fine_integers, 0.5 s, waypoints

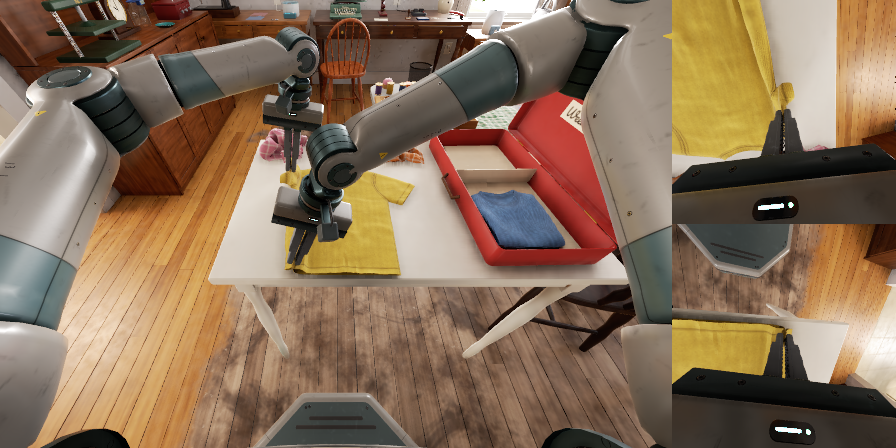R 438 87 37, 0 33 -94, 0 94 33, 5. L 696 119 84, 0 17 -98, 0 98 17, 3. Base. Head 0 48. Camera 135 0 481, 67 0 -75, 0 -100 0
43771,8674,3652,-47,-30962,-5261,515,69560,11919,8413,-33,-31282,-2724,337,0,0,0,-7,8379

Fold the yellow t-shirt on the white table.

43790,7974,3955,-56,-30646,-6802,696,69477,8982,9486,-3,-31233,-3777,0,-1,-1,1,-9,8379
